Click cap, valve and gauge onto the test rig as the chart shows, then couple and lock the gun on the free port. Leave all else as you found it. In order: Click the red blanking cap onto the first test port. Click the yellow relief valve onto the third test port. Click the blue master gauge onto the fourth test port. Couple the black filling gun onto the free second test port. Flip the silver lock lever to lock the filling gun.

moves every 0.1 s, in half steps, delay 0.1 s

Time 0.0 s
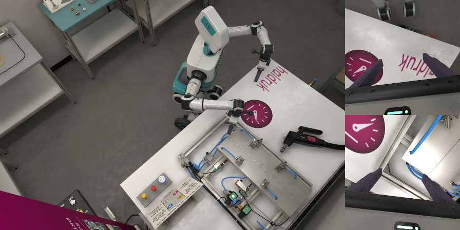C563 R579895431500600500461500408128e507842447 L638896531500600500539500592128e638855601

hold
R500496500 L500496500
R500484500e500484500 L500484500e500484500
R500470500e500468500 L500468500e500468500
R500456500e500458500 L500456500e500458500
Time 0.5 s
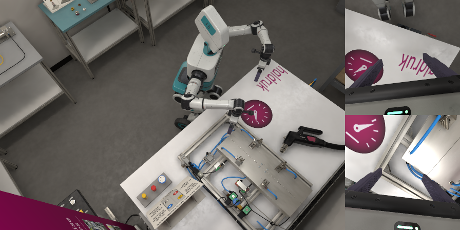C563 R579894431500600500461500408128e507840447 L638895531500600500539500592128e638854601

R500448500e502454501 L500450500e498454499
R500450500e502454501 L500450500e498454499
R500456500e500456500 L500454500e498456499
R500458500e500458500 L500458500e500456500
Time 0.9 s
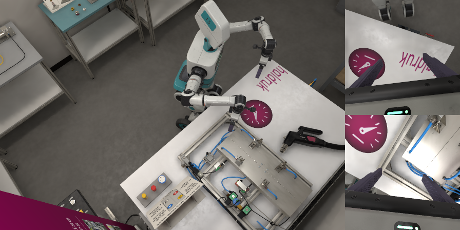C563 R579883431500600500461500408128e508830447 L638884531500600500539500592128e638844601

R500458500e500458500 L500458500e500458500
R500460500e500460500 L500460500e500460500
R500460500e500460500 L500462500e500460500
R500464500e500460500 L500464500e502462501
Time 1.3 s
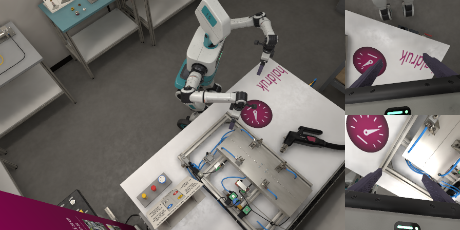C563 R579873431500600500461500408128e508821447 L638874531500600500539500592128e638835601

R500472500e497464498 L500472500e503466502
R500486500e498480496 L500486500e503480502
hold
hold
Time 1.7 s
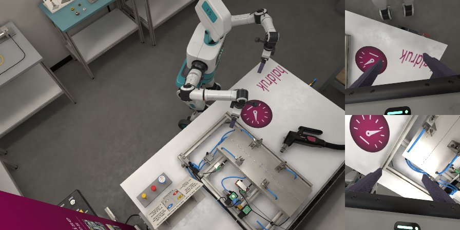C563 R579868431500600500462500408128e507814447 L638869531500600500539500592128e638828601

hold
L500498500
hold
B500500496
B499500488
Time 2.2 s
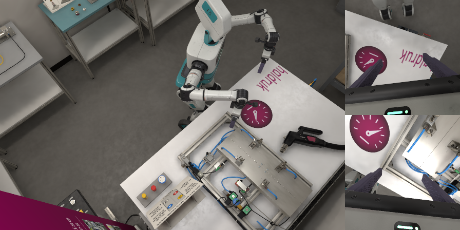C563 R579868431500600500461500408128e507814447 L638869531500600500539500592128e638828601

B499500478
B499500469
R498500499 L498500499 B498500460
B498500451
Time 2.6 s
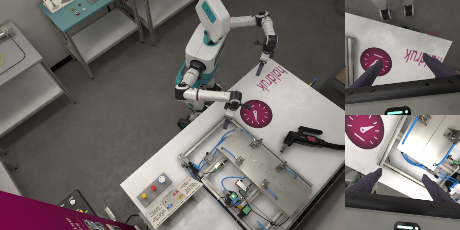C563 R568868428500600500454500411128e499814449 L634869523500600500546500589128e640828595

R496500500 B498500443
L499500497 B497500437
B497500432
B497500427
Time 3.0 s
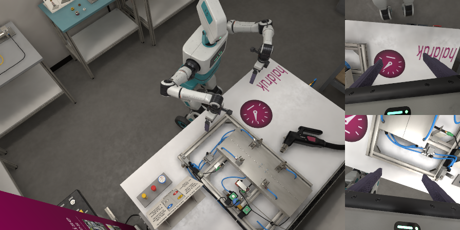C563 R541868425500600500439500421128e478815457 L623869506500600500561500579128e642828577

B497501423
B496501422
B496500421
B497500421
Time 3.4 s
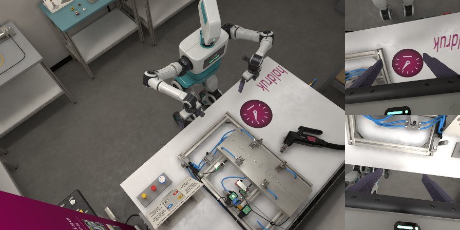C563 R505868428500600500422500437128e452815474 L605869488500600500578500563128e639828553

R498500500 B497500423
B497500426
B497500430
B497500436
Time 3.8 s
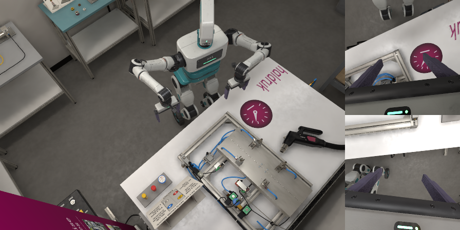C563 R472868440500600500410500457128e431815497 L582869475500600500590500543128e631828529

R502500500 B497500442
B498500449
B498500457
L502500500 B498500466
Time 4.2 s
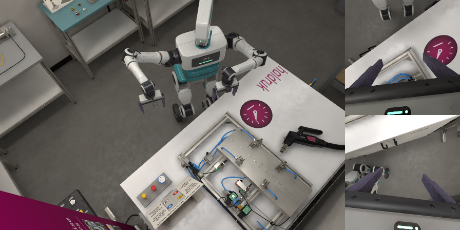C563 R450868453500600500404500473128e418815518 L564869469500600500596500527128e621828513

R502500499 B499500476
B500500486
R503500497 L504500499 B500500494
hold
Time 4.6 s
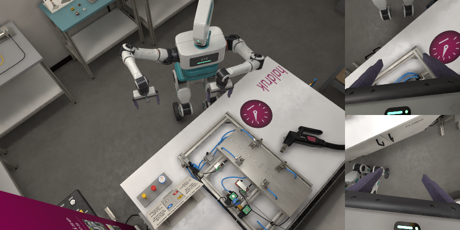C563 R442868459500600500402500479128e414815527 L558869467500600500598500521128e616828507

L501500502
hold
hold
hold
B500500497
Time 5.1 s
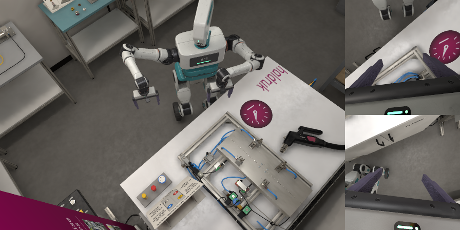C563 R442868459500600500402500479128e414814527 L558869467500600500598500521128e616828507

B500500490
B500500481
B500500471
R498500501 L498500501 B500500462
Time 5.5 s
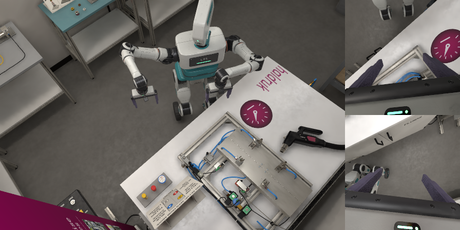C563 R439868461500600500402500482128e413814530 L555869466500600500598500518128e614828504

B500500454
R499500503 B500500446
B500500439
R498500501 L498500501 B500500433
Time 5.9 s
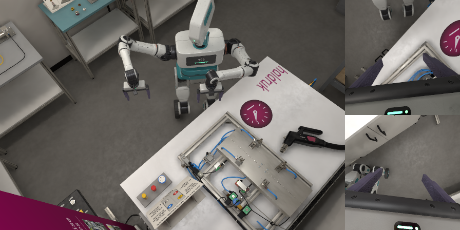C563 R424868475500600500400500496128e408815547 L540869464500600500600500504128e604828493

B500500429
B500500425
B500500422
B500500421
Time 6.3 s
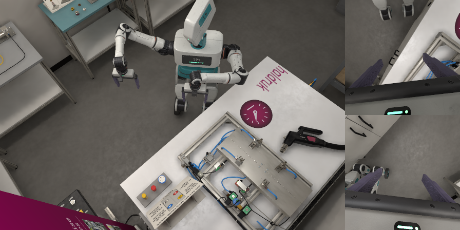C563 R405868501500600500402500518128e405815575 L515869465500600500598500482128e584828479

B500500421
B500500421
B500500423
B500500427
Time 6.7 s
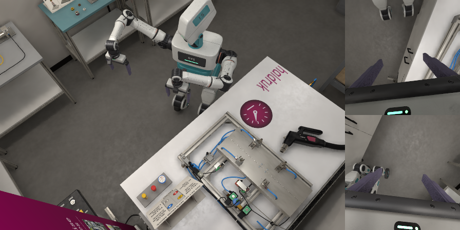C563 R391868533500600500409500541128e409815605 L489869472500600500591500459128e560828469

B500500431
B500500436
B500500443
B500500451
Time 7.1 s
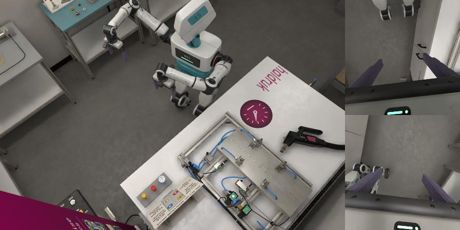C563 R386868564500600500420500560128e419815631 L469869483500600500580500440128e537828466

B500500458
L501500498 B500500467
R501500498 B500500476
B500500486
